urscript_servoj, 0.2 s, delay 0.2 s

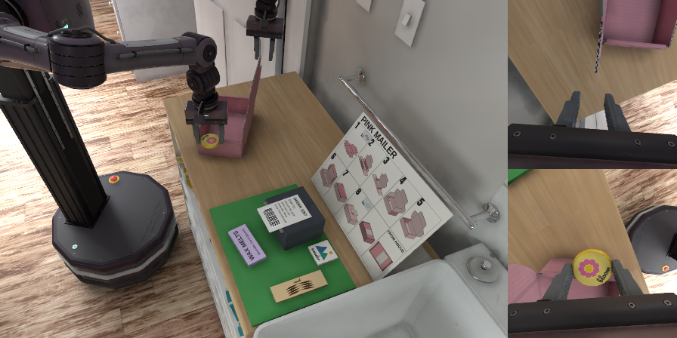R joints 96 21 -112 84 -71 7 52, 523 -95 97, 0 0 -100, -98 -19 0, 56. L joints 106 25 -121 60 -74 27 -143, 618 235 179, -1 -5 -100, -100 -3 2, 34. Torso joints 750. Base. Camera 810 -889 885, -13 66 -74, 98 20 0
servoj([1.6774, 0.3633, -1.9598, 1.4587, -1.2315, 0.1305, 0.9105]) # right
rq_move(124) # right
servoj([1.8430, 0.4386, -2.1190, 1.0498, -1.2908, 0.4742, -2.4996]) # left
rq_move(176) # left
set_torso([0.750])
set_base([0.000, 0.000, 0.0000])

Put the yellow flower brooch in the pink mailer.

servoj([1.5716, 0.1265, -1.9462, 1.2180, -1.2141, 0.1288, 1.0812]) # right
rq_move(147) # right
servoj([1.8376, 0.4391, -2.1188, 1.0512, -1.2860, 0.4711, -2.4971]) # left
set_torso([0.753])
set_base([0.000, 0.000, 0.0002])
